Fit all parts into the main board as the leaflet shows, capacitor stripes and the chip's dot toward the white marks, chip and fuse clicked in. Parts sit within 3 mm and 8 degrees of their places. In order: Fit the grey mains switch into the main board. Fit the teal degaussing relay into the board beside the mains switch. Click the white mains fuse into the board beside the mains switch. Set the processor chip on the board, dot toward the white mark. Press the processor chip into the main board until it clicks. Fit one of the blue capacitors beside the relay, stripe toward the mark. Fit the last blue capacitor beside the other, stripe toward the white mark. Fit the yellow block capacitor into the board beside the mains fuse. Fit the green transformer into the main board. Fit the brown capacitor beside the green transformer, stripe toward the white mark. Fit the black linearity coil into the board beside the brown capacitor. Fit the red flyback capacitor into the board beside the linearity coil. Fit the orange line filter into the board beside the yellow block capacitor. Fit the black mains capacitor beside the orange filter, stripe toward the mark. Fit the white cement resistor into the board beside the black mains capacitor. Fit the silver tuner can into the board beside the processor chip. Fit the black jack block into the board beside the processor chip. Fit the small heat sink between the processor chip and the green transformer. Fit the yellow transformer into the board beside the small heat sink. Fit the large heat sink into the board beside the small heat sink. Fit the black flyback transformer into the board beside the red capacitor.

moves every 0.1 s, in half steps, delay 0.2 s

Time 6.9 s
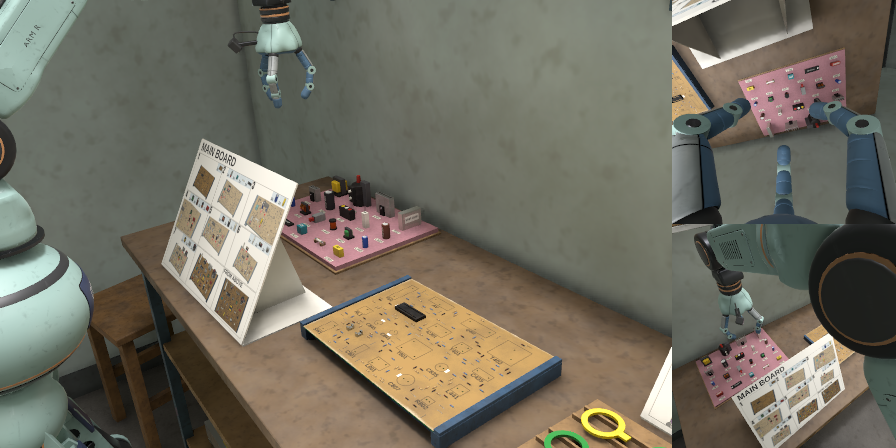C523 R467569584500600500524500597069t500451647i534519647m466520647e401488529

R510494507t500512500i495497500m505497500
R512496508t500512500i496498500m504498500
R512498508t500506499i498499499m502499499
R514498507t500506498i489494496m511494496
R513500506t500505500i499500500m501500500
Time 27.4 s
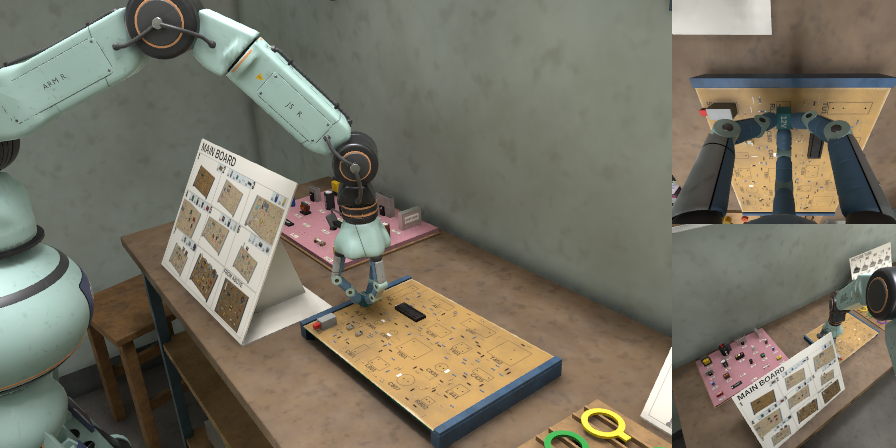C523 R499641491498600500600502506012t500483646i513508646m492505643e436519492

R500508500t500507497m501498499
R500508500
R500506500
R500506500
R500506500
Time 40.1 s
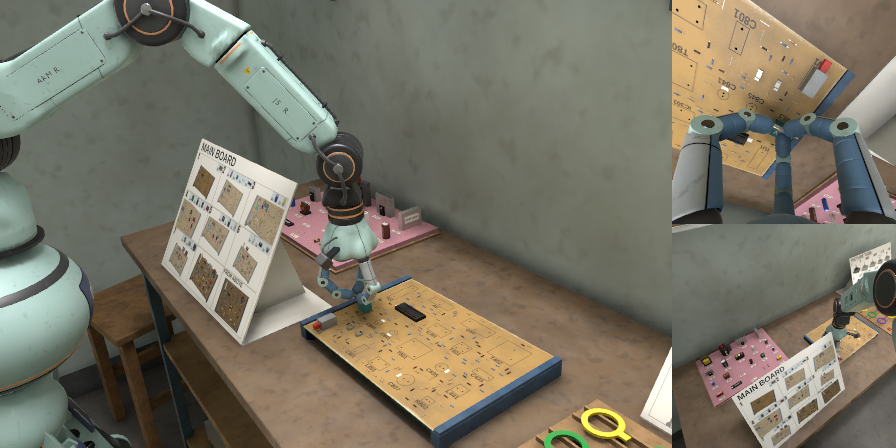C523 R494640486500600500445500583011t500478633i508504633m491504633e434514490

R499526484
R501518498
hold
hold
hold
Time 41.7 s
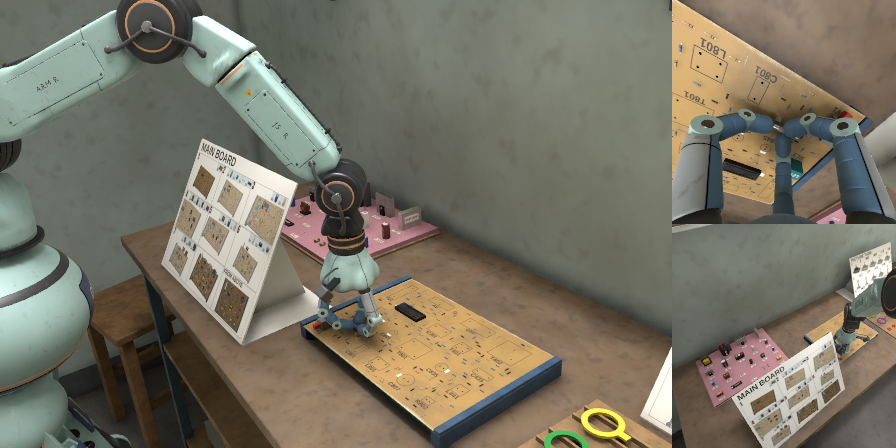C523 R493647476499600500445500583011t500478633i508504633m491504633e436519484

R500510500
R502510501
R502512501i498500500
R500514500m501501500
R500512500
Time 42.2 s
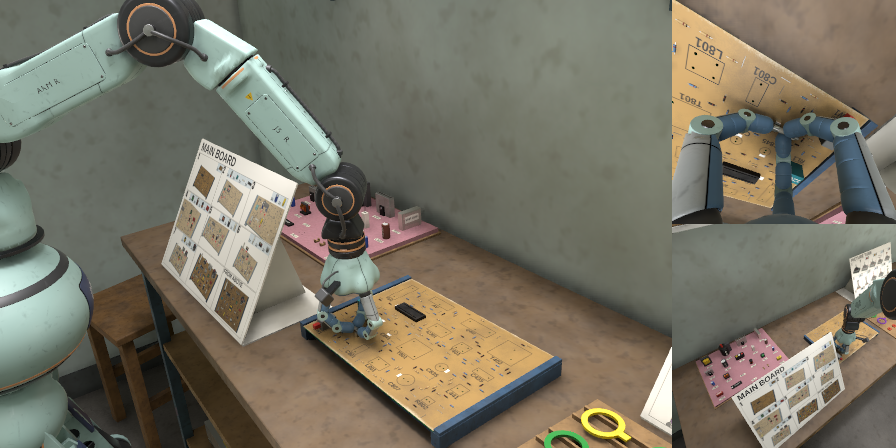C523 R493649476499600500445500583011t500478633i509503632m492504632e437520484

Rm501501501
R500504500
R500500500
R500496500
hold
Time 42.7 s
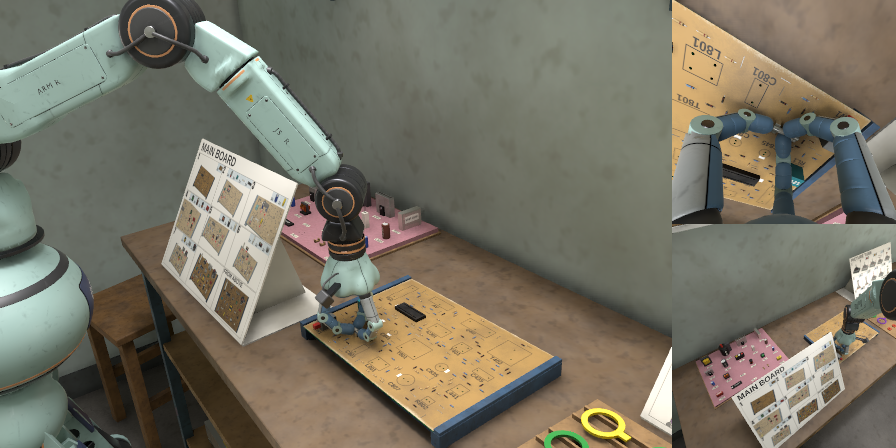C523 R493649476500600500445500583011t500478633i509503632m492504632e437521484

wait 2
Ri499500500m501500500
Rt500499500i501500500m499500500
Rt500497500i503502500m497502500
R500500500t500495500i504503500m495503500
Rt500495500i512508500m488508500
Rt500501500i510507500m491506500
Rt500503500i507505500
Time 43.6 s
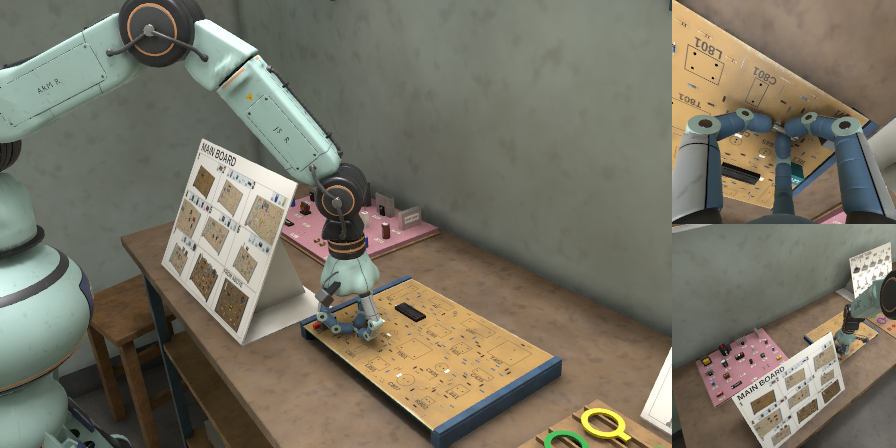C523 R493649476499600500445500583016t500476633i511504633m490505633e437520484

Rt500504500i502502500
hold
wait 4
R499498502
R501484507500504500500
R502466514500510500500
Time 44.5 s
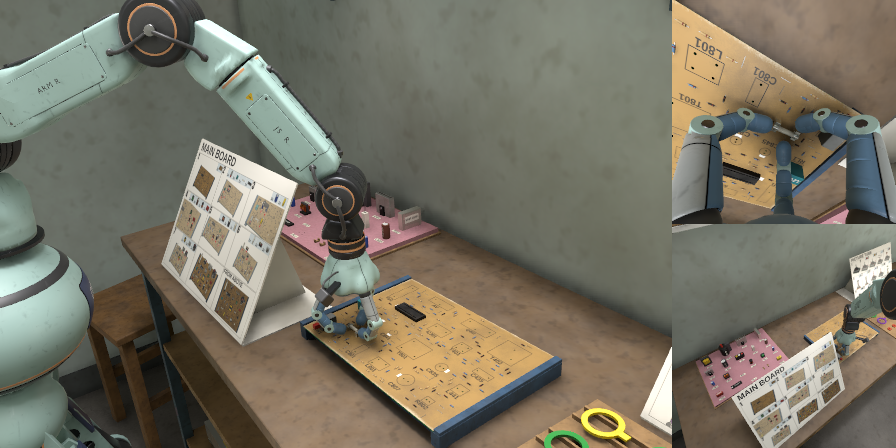C523 R493649476499600500445500583029t500477633i520511633m481511633e437520484

R504462545500522500500
R507472580500536500500
R508484600500544500500
R507490606500546500500
R504494607502546501500
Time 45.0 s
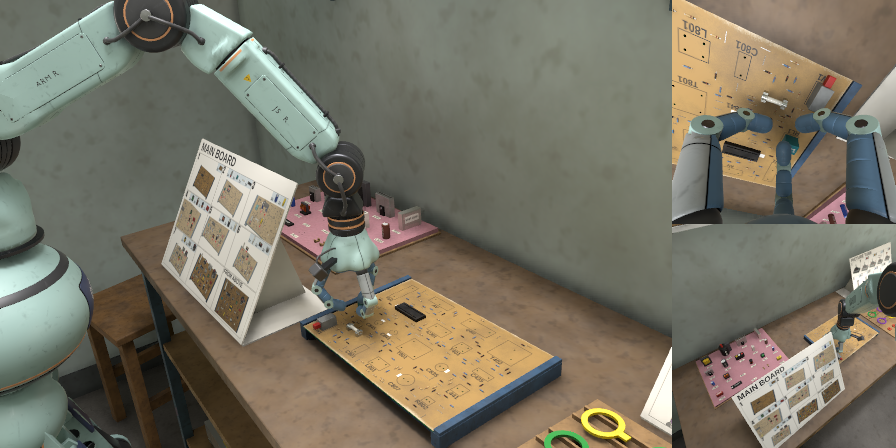C523 R494642486500600499460500591029t500477633i520511633m481511633e435515490

R502496608503546499500
R497498608503546499500
R494498606500546500500
R489500606500546500500
R486500607502546501500
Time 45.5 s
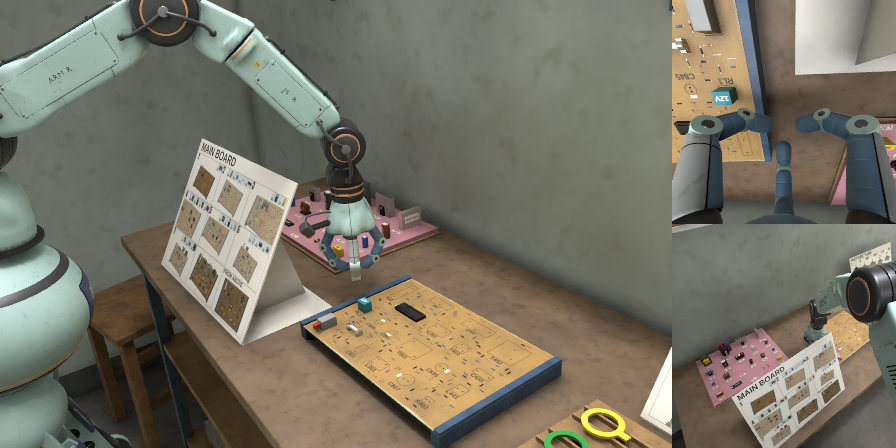C523 R495640515500600500502500600029t500477633i520511633m481511633e433516506

R483500606502546501500
R478502607503548499500
R472500605503546499500
R469500601502546501500
R466500599502546501500
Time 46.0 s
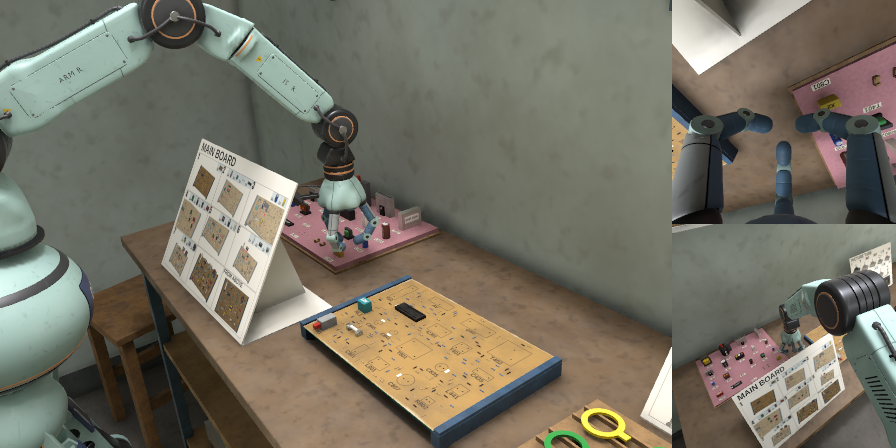C523 R491640544500600499545501589029t500477633i520511633m481511633e430519521

R461500599500546500500
R455500598500546500500
R450502596502546501500
R444502593503548499500
R440502588503548499500
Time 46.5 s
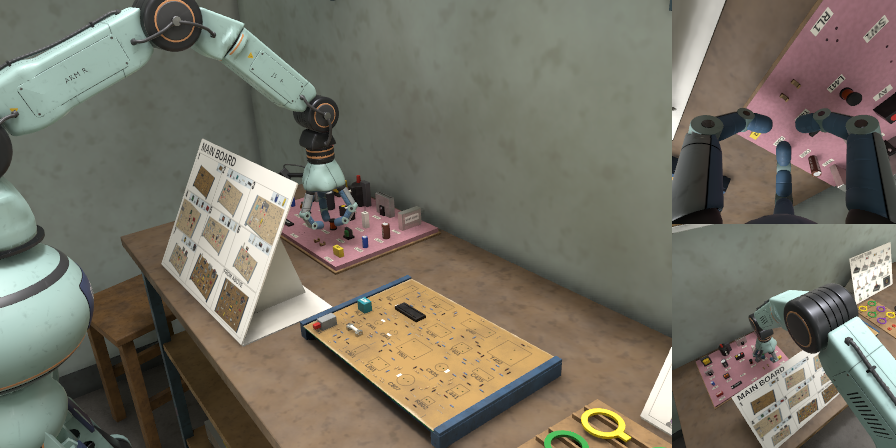C523 R481640572500600499578501562029t500477633i520511633m481511633e424522536

R437506585502546501500
R435510581502544501500
R438518570502540501500
R447524556500534500500
R467530535500524500500
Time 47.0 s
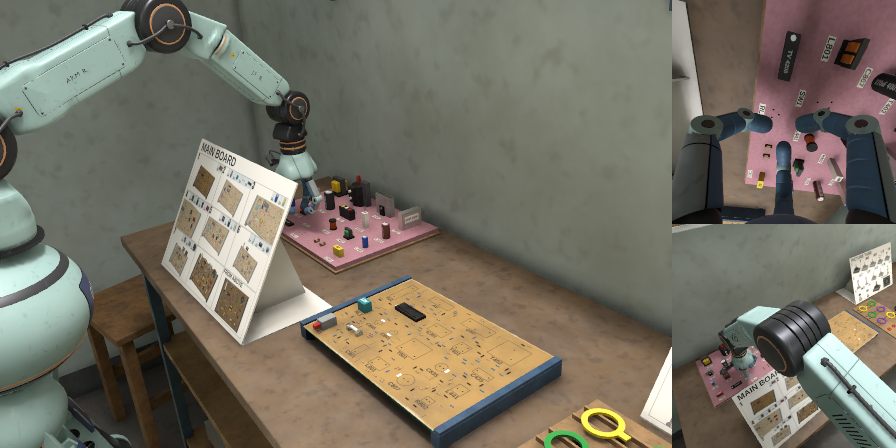C523 R464641596500600500597500523029t500477633i520511633m481511633e415524549

R487532513502512501500
R499520502
R501508498
hold
hold
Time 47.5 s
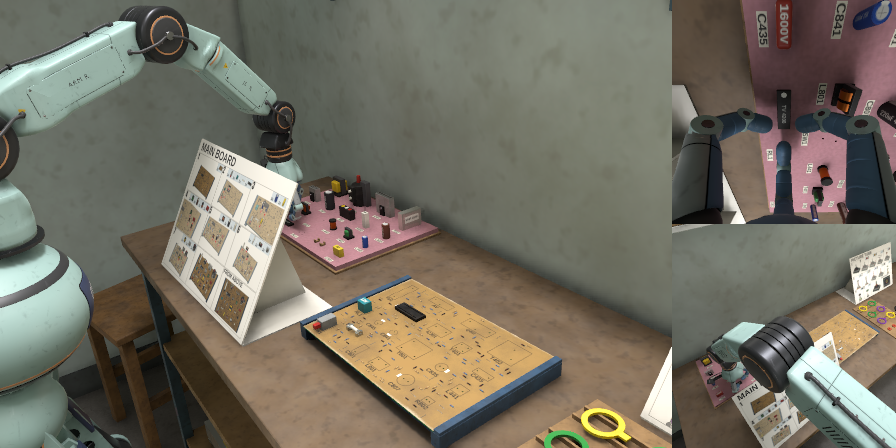C523 R456648604500600500600500504029t500477633i520511633m481511633e412529554

hold
R500512500499500502500
R499524497
R501524498
R502516501
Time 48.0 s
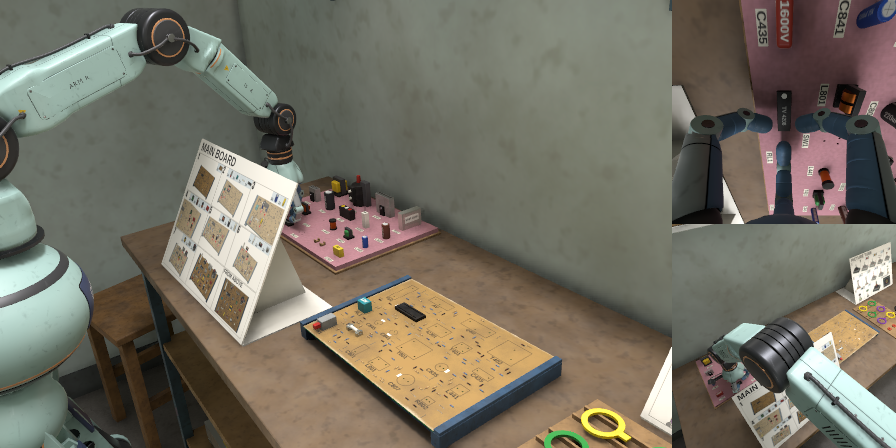C523 R456650604499600500600501504029t500477633i520511633m481511633e412530554

R500508500
hold
hold
Rt500505500i495498500m505498500
hold
Rt500505500i495498500m505498500
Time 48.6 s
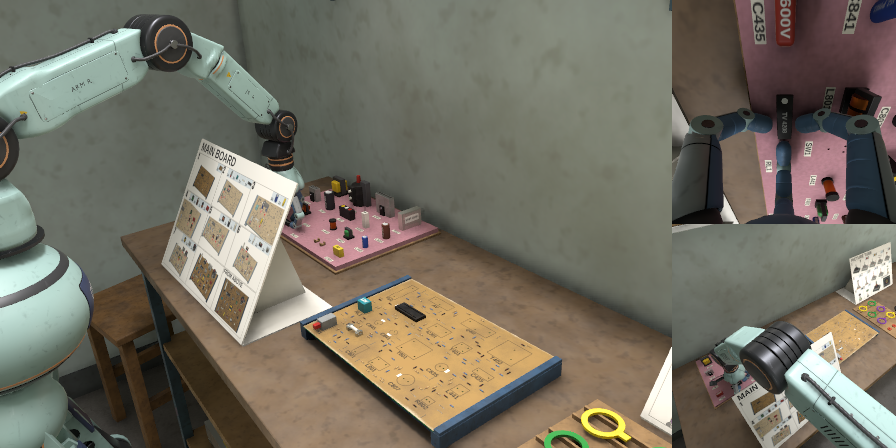C523 R456653603499600500600501504029t500477633i520511633m481511633e413533555

Rt500504500i495497500m504497500
Rt500504500i496497500m504497500
Rt500501500i496497500m504497500
R500502500t500501498i497498497m502499498
Rt500503497i495496495m504498496
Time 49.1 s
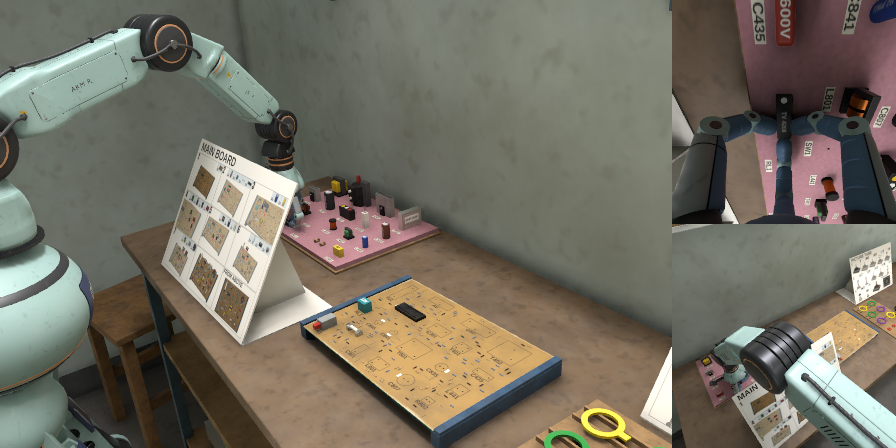C523 R456653603499600500600501504017t500483633i514509634m486508633e413533555

hold
hold
R500502500i495497497
hold
hold
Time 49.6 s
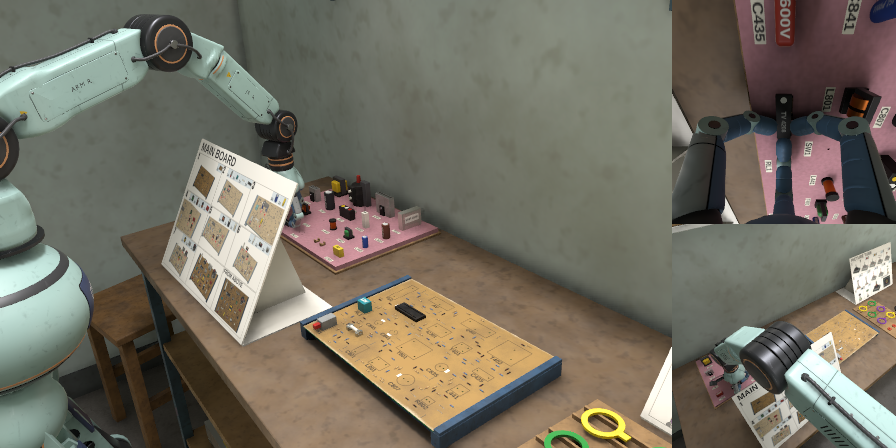C523 R456653603499600500600501504016t500483633i514508633m487507632e413533555

R501480498
R504460493
R518448469
R534448441i496495496m502499499
R546458422498500499500
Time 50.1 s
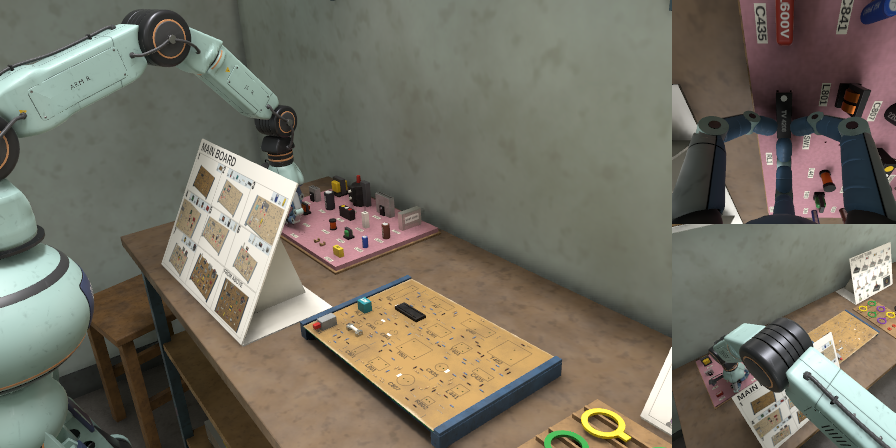C523 R457649603499600500600501504016t500483633i513509633m488507631e413529554

R553472412
R554484411
R555492409
R556496407498500499500
R555498404
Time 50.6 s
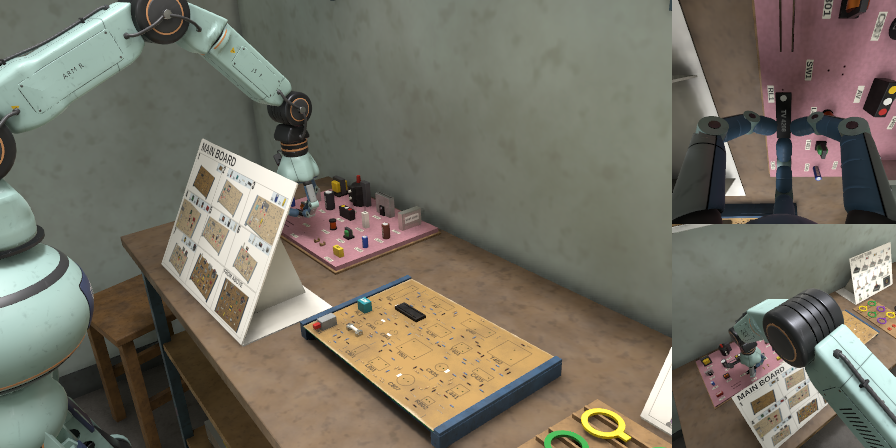C523 R469639582500600500600500504016t500483633i514509633m488507631e418518542

R554498406498500499500
R555500409
R556500407496498498500
R555500409t500504497i496494496m501499500
R555500409
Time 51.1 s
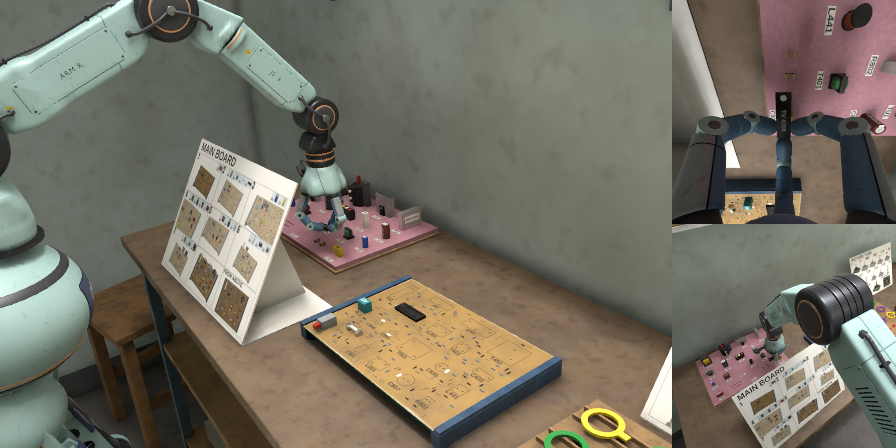C523 R484639557500600499600500505016t500483633i514509633m488507631e426517528

R555500409
R554500406
R553500408499500497500
R555500409
R556500407
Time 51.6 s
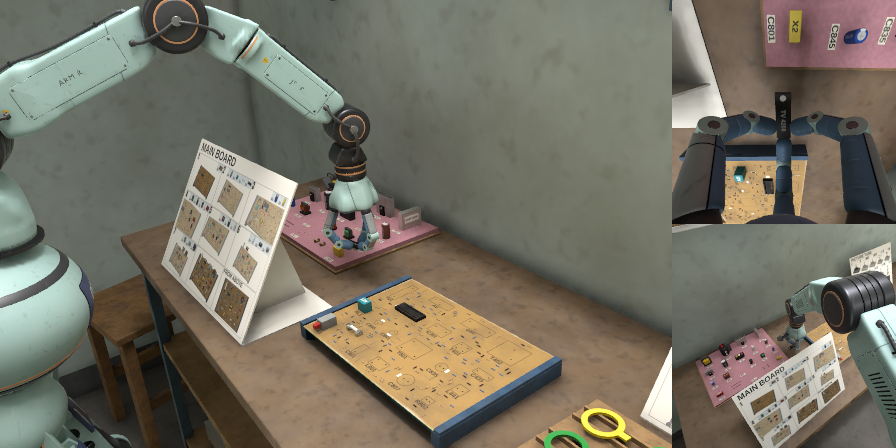C523 R499639532500600498600500505016t500483633i514508633m488507632e433521515

R554502406498500499500
R555502409
R556504407496498498500
R554506411
R547510420
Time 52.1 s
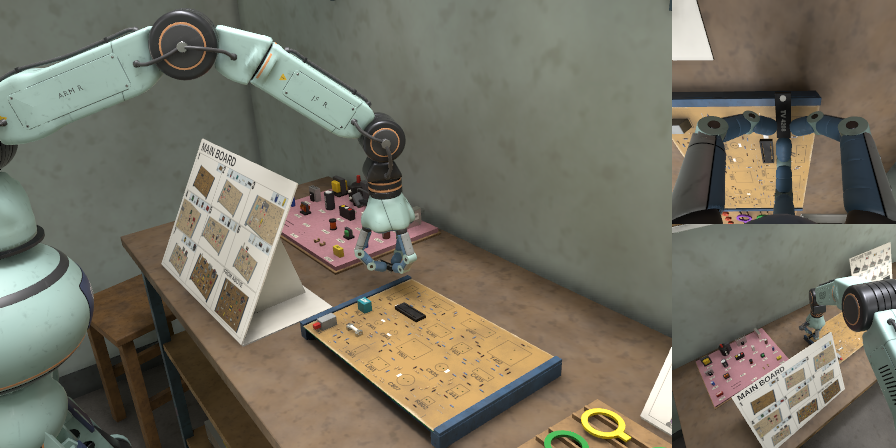C523 R514639506501600498600499506016t500483633i514508633m488507632e440530501

R537516436
R523522462
R509526487
R503518499
R500506500499500497500
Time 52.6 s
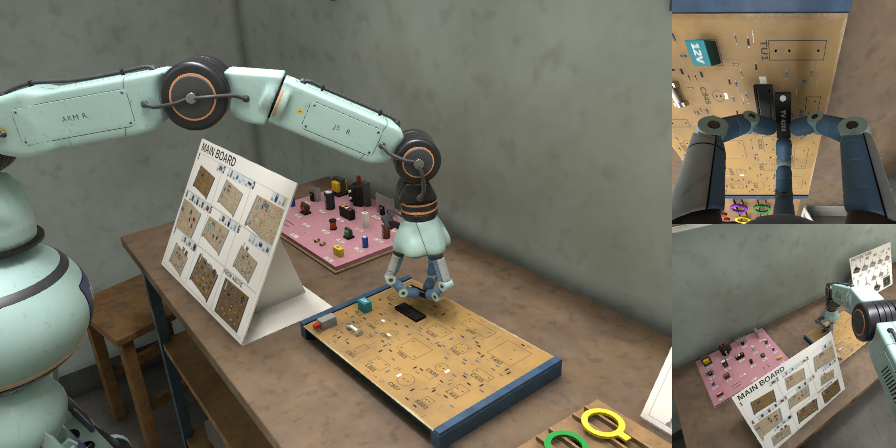C523 R525642487501600497600499506016t500483633i514508633m488507632e444546490

hold
hold
hold
hold
R490504493503502504500
